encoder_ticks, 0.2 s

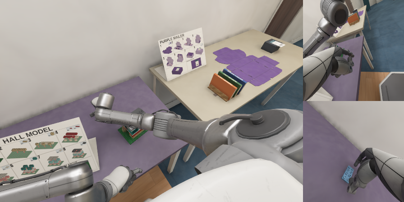R joints 39 10 -44 59 9 -46 41, 760 -61 44, 8 2 -100, 97 21 9, 26, tips 15 21 122, 17 80 124, 7 47 81, -11 44 71. L joints 50 35 -87 132 -158 62 -124, 273 -32 128, -8 -6 -99, -50 87 -2, 0, tips 27 -85 102, 31 -119 131, 5 -43 71, -11 -40 63. Torso joints 823. Base. Camera 122 -42 778, 55 -36 -75, -54 -84 0
2490,2166,1545,2718,2147,1529,2512,26,15,21,122,17,80,124,7,47,81,-11,44,71,2620,2441,1054,3548,254,2753,633,0,27,-85,102,31,-119,131,5,-43,71,-11,-40,63,823,0,0,2048

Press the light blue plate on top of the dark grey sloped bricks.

2486,2145,1557,2695,2091,1520,2564,26,15,22,123,17,80,123,7,47,81,-11,44,71,2620,2441,1054,3547,254,2753,633,0,27,-85,102,31,-119,131,5,-43,69,-11,-40,63,823,0,0,2048
